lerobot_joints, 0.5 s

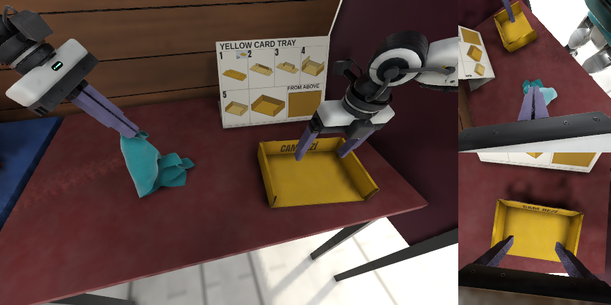R joints 116 51 -118 110 -84 72 -130, 471 -242 123, 15 2 -99, 9 -100 0, 110. L joints 101 63 -86 102 117 -82 -62, 454 217 222, 5 -46 -89, -97 19 -16, 3. Torso joints 329. Base. Head 0 49. Camera 148 0 495, 66 0 -75, 0 -100 0
{"right_j1.pos": 115.8, "right_j2.pos": 51.2, "right_j3.pos": -117.6, "right_j4.pos": 109.8, "right_j5.pos": -83.7, "right_j6.pos": 72.5, "right_j7.pos": -130.3, "right_grip.pos": 86, "left_j1.pos": 100.9, "left_j2.pos": 63.3, "left_j3.pos": -85.9, "left_j4.pos": 102.4, "left_j5.pos": 116.5, "left_j6.pos": -82.0, "left_j7.pos": -62.3, "left_grip.pos": 2, "t1.pos": 328.7, "forward.pos": 0.0, "left.pos": 0.0, "turn_left.pos": 0.0, "pan.pos": -0.1, "tilt.pos": 48.7}

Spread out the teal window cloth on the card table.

{"right_j1.pos": 115.8, "right_j2.pos": 51.2, "right_j3.pos": -117.7, "right_j4.pos": 109.7, "right_j5.pos": -83.8, "right_j6.pos": 72.5, "right_j7.pos": -130.3, "right_grip.pos": 86, "left_j1.pos": 90.2, "left_j2.pos": 72.3, "left_j3.pos": -88.7, "left_j4.pos": 101.7, "left_j5.pos": 110.4, "left_j6.pos": -77.5, "left_j7.pos": -75.9, "left_grip.pos": 0, "t1.pos": 328.8, "forward.pos": 0.0, "left.pos": 0.0, "turn_left.pos": 0.0, "pan.pos": -0.1, "tilt.pos": 48.6}
